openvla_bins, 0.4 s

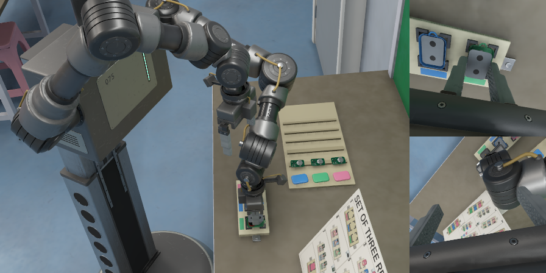R 86 -4 1357, 11 73 68, 52 -62 59, 110. L 152 238 1644, 11 73 68, -1 68 -73, 31. Camera 1349, -11 -73 -68

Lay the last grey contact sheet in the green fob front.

128 128 128 128 128 128 255 128 134 133 128 128 128 68
